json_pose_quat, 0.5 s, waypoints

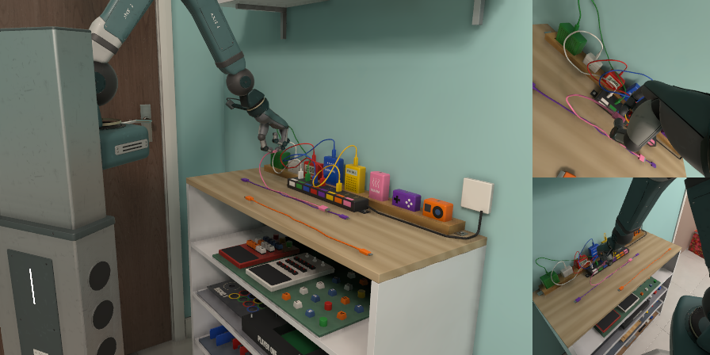R 440 -305 123, -3 -4 -100, 81 -59 0, 2, tips 18 34 107, 18 57 108, 7 45 63. Base. Camera -772 -816 376, 89 39 -24, 41 -91 1
{"arm": {"position": [0.440, -0.305, 0.123], "rotation": [0.011, 0.892, 0.452, -0.024], "gripper": 0.002, "thumb": [0.018, 0.034, 0.107], "index": [0.018, 0.057, 0.108], "middle": [0.007, 0.045, 0.063]}, "base": [0.000, 0.000, 0.000]}

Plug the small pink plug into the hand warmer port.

{"arm": {"rotation": [0.011, 0.892, 0.452, -0.025], "gripper": 0.000, "thumb": [0.018, 0.041, 0.104], "index": [0.020, 0.049, 0.104]}}
